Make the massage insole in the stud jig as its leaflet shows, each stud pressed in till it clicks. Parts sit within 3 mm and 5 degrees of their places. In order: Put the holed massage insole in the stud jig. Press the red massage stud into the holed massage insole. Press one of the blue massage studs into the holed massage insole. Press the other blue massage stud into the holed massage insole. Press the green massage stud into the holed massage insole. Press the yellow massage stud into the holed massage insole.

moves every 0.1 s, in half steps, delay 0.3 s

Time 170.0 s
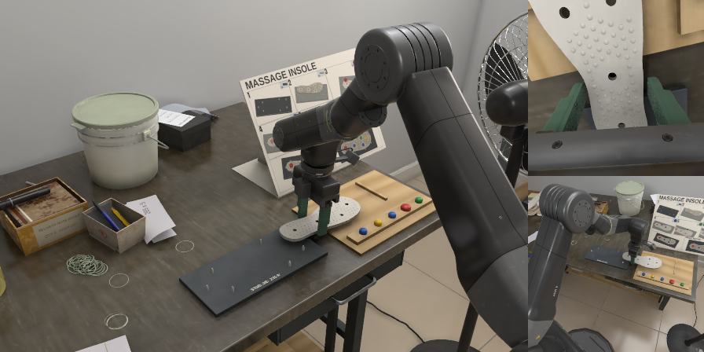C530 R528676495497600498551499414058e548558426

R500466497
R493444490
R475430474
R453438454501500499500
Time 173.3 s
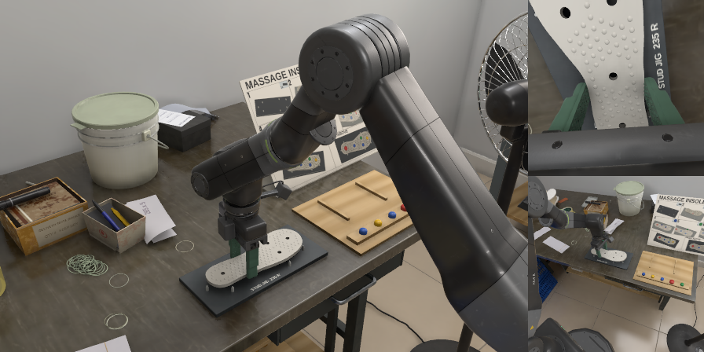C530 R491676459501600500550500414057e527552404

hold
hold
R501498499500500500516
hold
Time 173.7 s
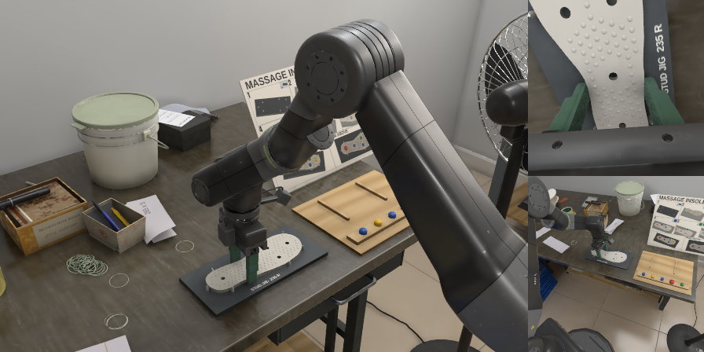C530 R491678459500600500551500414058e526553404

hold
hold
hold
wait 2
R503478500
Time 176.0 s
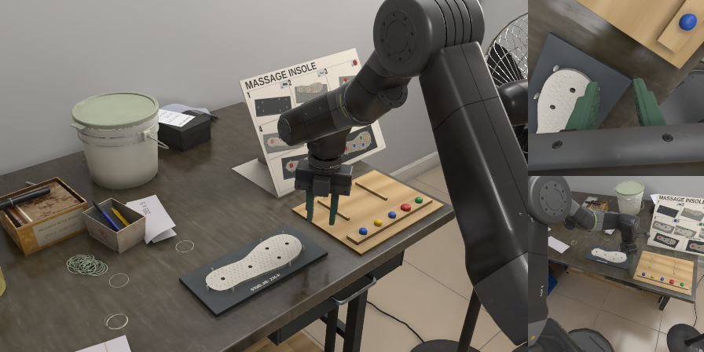C530 R535664485500600500599500483035e554545417

R575500543501462499500
R575498540500462500500
R577498541500462500500
R575498543501462499500
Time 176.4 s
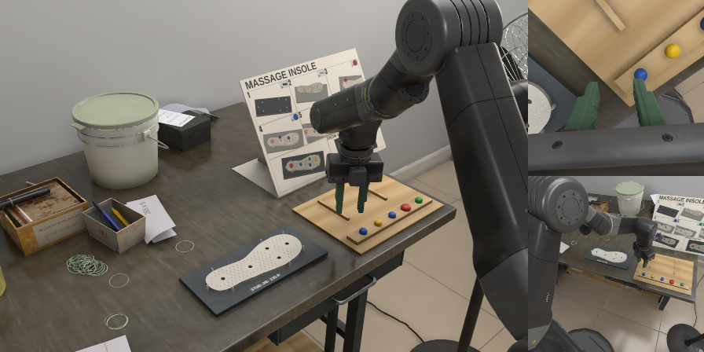C530 R552663494500600500599500512035e562548423

R574502541501462499500
R574504541500462500500
R574510541500464500500
R571518538500466500500
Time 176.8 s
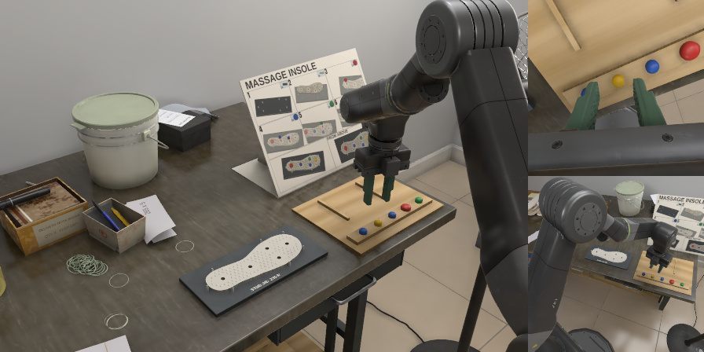C530 R568663504500600500592500540035e570552429

R551526528501478499500
R527532515
R509524505503498500500
hold
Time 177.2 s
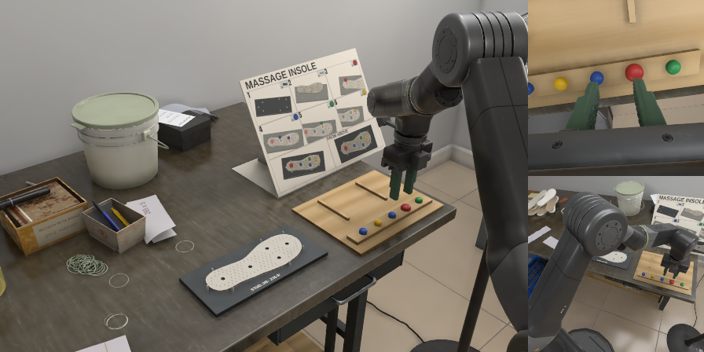C530 R583667512500600499579501562035e577558435

R500498497500500500500
hold
hold
hold
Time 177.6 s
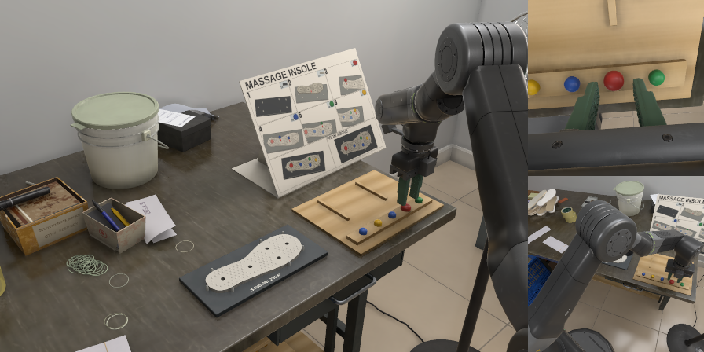C530 R586671514500600500577500564035e578560437

hold
R497500497
hold
R497498497
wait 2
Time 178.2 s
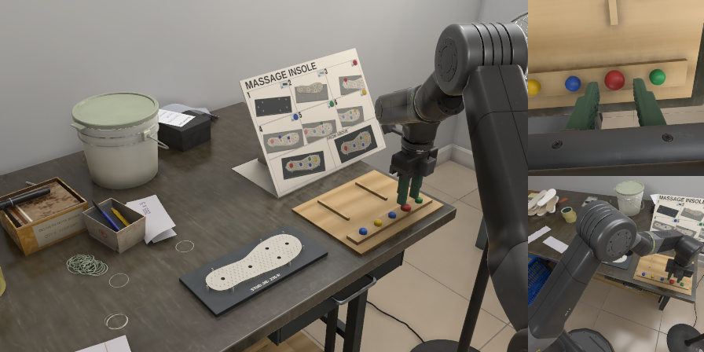C530 R585671514500600500577500563035e578561437

hold
R500512497
R500522497
R500524497
R500516497
R500508497
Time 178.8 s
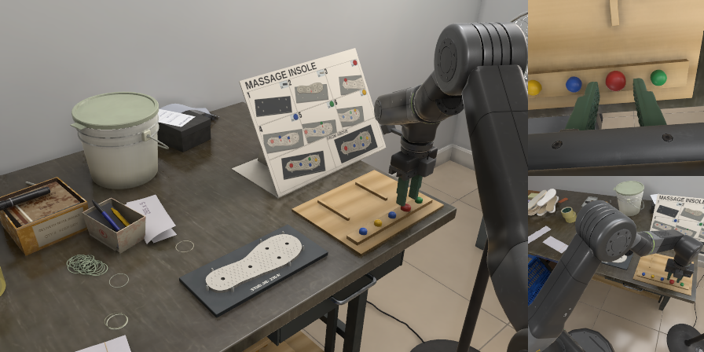C530 R585673514500600500577500563035e577562438

hold
hold
R499498499500500500464
hold
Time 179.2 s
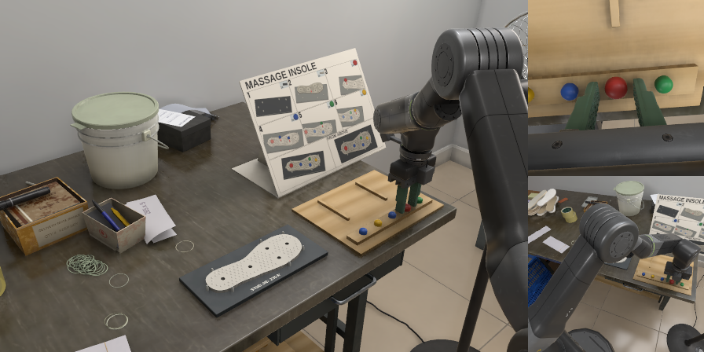C530 R585676513500600500577500563035e577563439

hold
hold
hold
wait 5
R500496497
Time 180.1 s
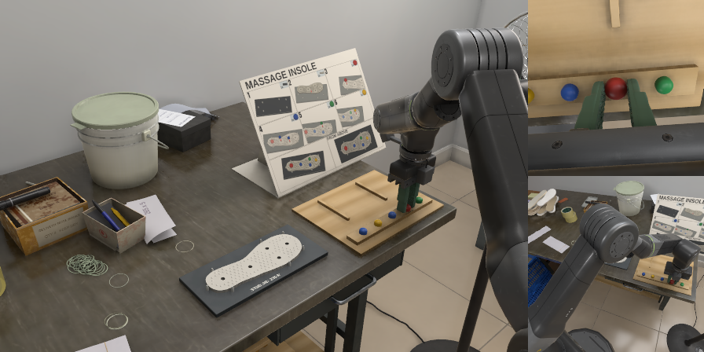C530 R585676513500600500577500563022e577563439

R500486497
R498474496
R493454496
R481442488
R454448471
R425464455
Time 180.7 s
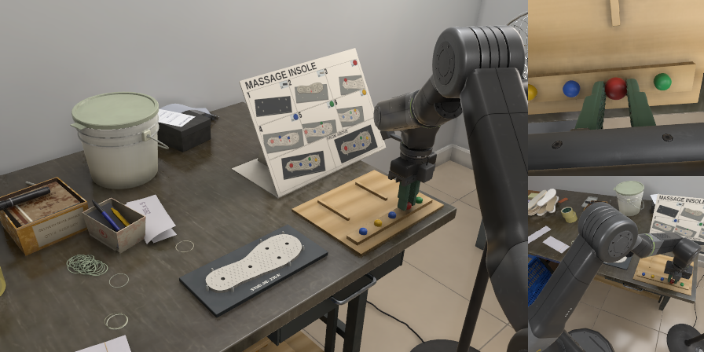C530 R585673513500600500577500563022e577560437

R410482447
R407494444
R406500443
R406498443
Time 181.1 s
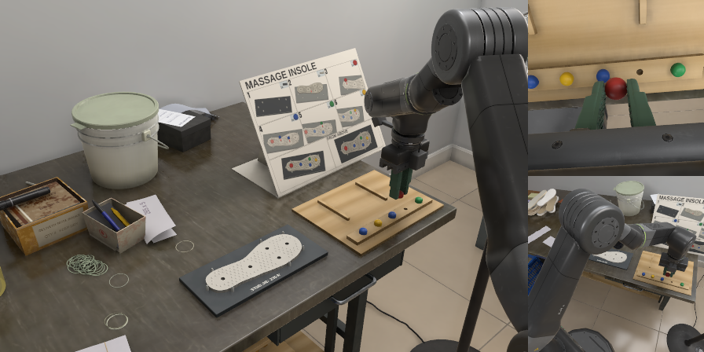C530 R573663507500600500577500563022e570551429

R406498443
R406498443
R406498443
R406498443
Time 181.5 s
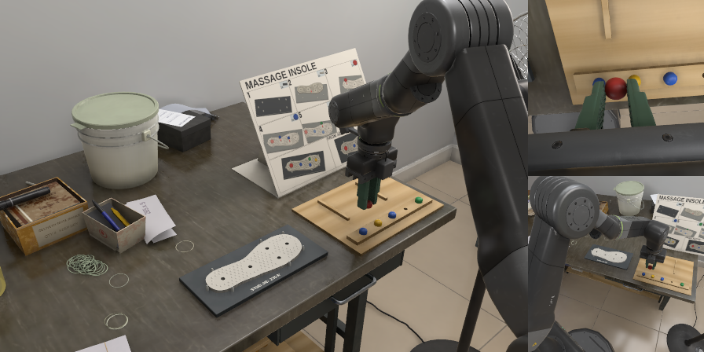C530 R553663494500600500577500563022e560547421

R407500444
R407500444
R407498444
R407498444
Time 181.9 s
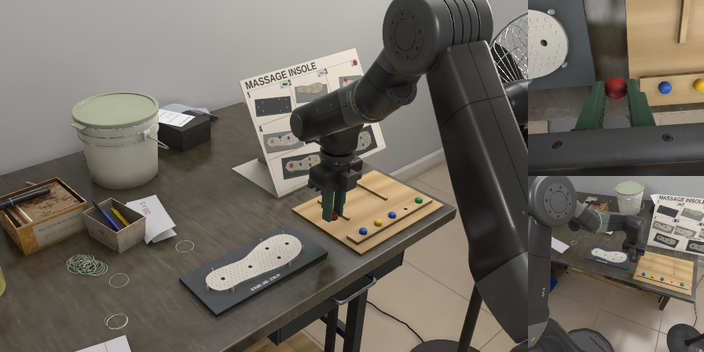C530 R532663482500600500577500563022e550544413

R407498444
R407498444
R409498443
R409500443
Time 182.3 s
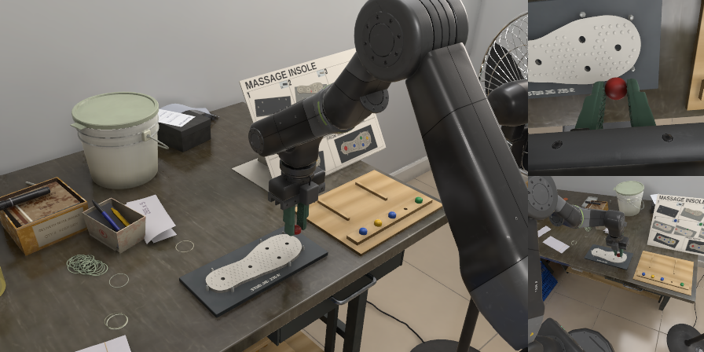C530 R512663470500600500577500563022e540544406

R413504447
R422508452
R445514465
R467516480
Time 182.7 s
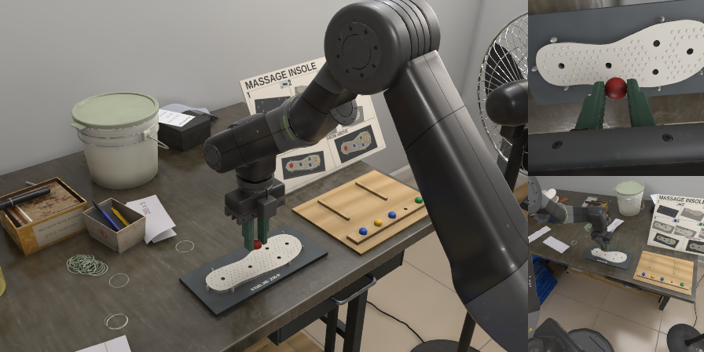C530 R492663458500600500577500563022e531545399

R487512491
hold
hold
hold
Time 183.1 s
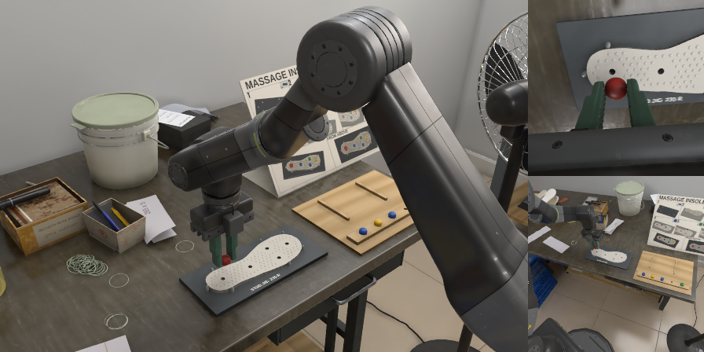C530 R481667452500600500577500563022e526548397

hold
hold
R504498501
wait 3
R501516499
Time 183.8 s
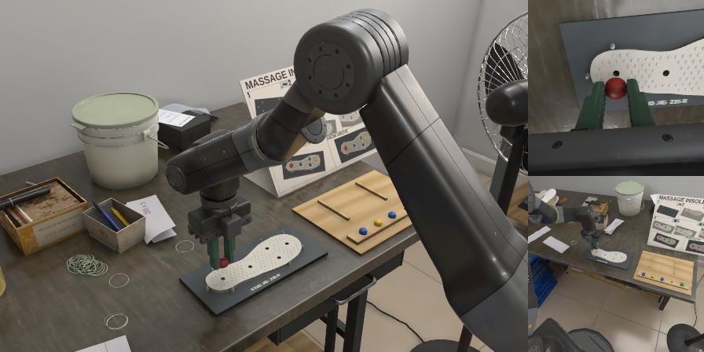C530 R481667452500600500577500563022e526548397

R501534499
R500536500
R501524499
R501514499
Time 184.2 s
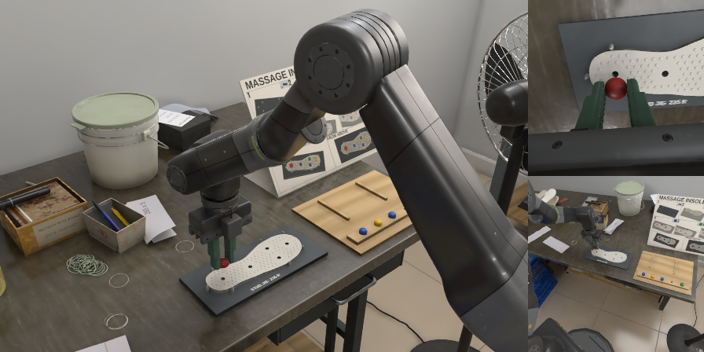C530 R481670452500600500577500563022e524550398

R503510500
R503508500
R503508500
R501508499
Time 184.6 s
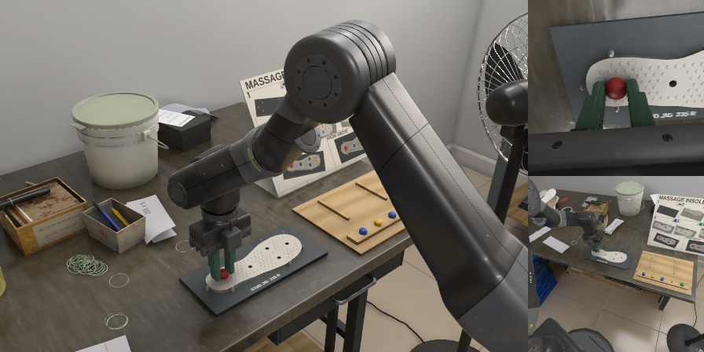C530 R481675452500600500577500563022e523552399

R501510499
R501516499
R501520499
hold
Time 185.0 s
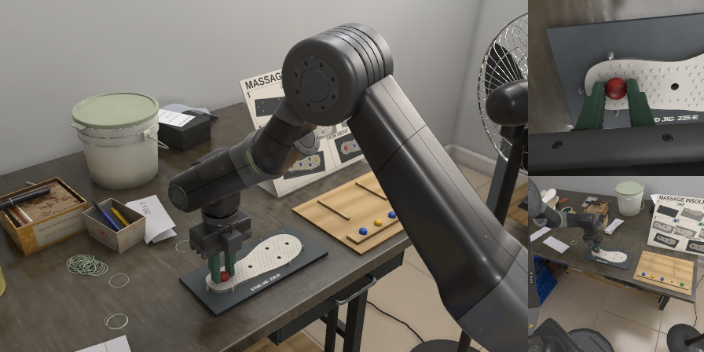C530 R481676452500600500577500563022e522553400

hold
R503510500
R503502500
hold
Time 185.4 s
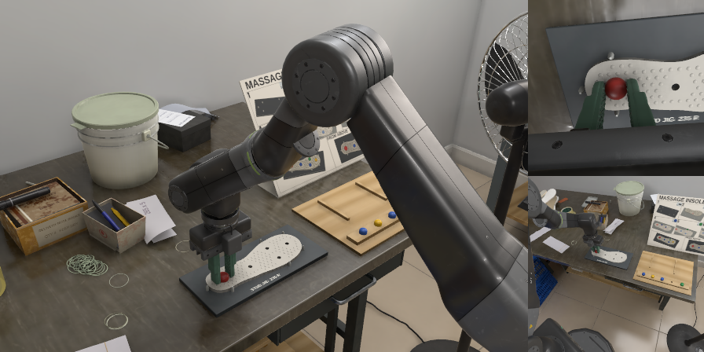C530 R481676452500600500577500563022e522553400

R503500500
hold
hold
R503500500500500500513
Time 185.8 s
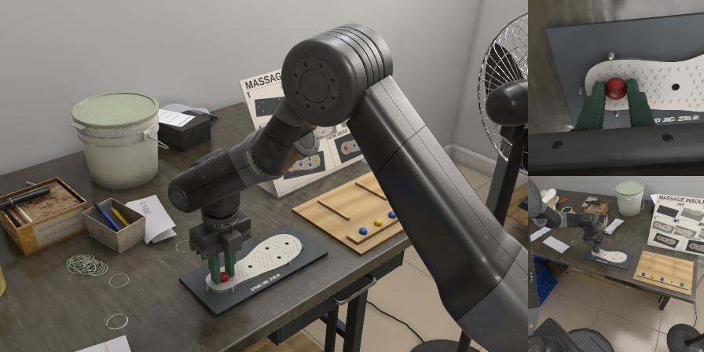C530 R481676452500600499577500563022e522553400

hold
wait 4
R501486499
R501466499
R514446505501500501495
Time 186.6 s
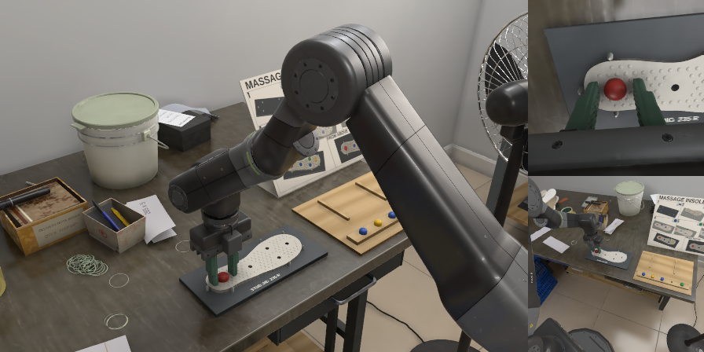C530 R481677452500600500577500563035e522553400

R537438516
R562450527
R581474539
R591492546
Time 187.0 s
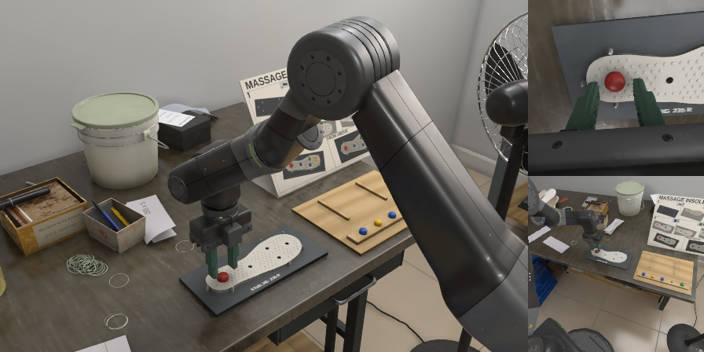C530 R483669453500600500577500564035e527547398

R594498546
R595498545
R595498545
R595498545
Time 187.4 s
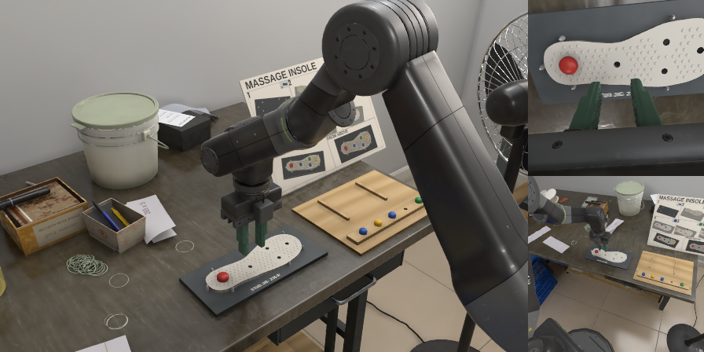C530 R500664462499600500577500563030e537543403

R595498545
R594500546
R594500546
R594500546
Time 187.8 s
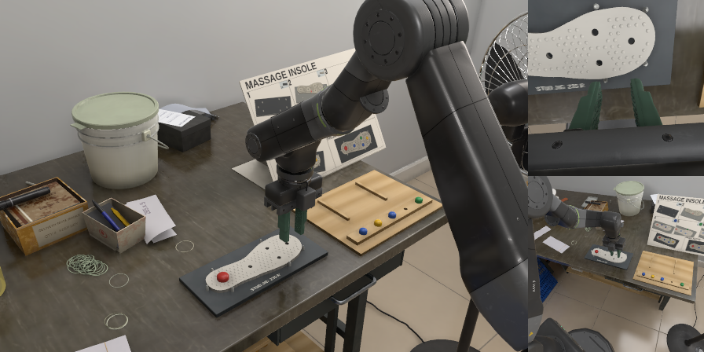C530 R520664472499600500577501563030e547542409

R594502546
R589508542
R579518538
R561526529
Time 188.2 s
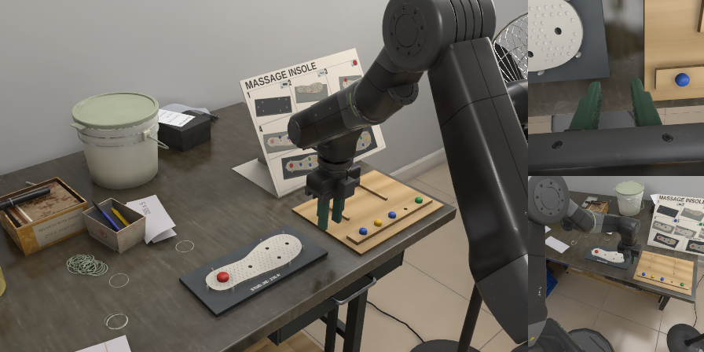C530 R540664482499600500577501563030e557543416

R533532514
R513526504
hold
hold
